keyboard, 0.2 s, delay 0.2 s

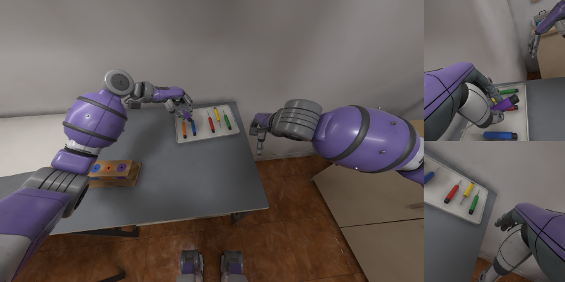R 158 404 304, 0 100 0, 0 0 100, 96, tips 15 -12 123, 21 106 124, 4 106 125, -13 107 122. L -97 373 392, 36 93 -3, -77 28 -58, 12, tips 15 -32 124, 25 -59 125, 6 -59 125, -10 -41 60. Base. Head 0 54. Camera 1319, 0 81 58, 100 0 0

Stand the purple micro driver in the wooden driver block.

L> a9 r14 s10 k2 q5 l4 x12
